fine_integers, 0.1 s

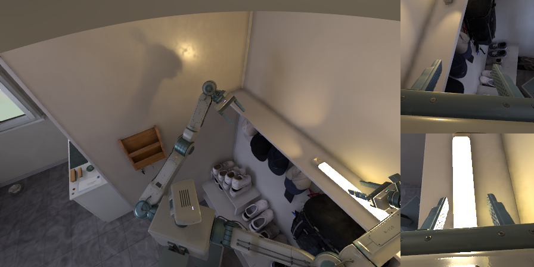R 331 -724 1685, 56 45 -69, 70 -71 11, 62. L 549 -169 1793, -18 -76 -62, -73 53 -44, 80. Camera -187 -228 2445, 64 24 -73, 29 -96 -6
33141,-72420,168511,-24859,-10924,-11176,6174,54887,-16936,179331,8912,-22836,9721,7958

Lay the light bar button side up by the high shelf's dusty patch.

34743,-67567,171964,-24876,-10981,-11225,6174,55021,-16732,179332,8907,-22827,9730,7958
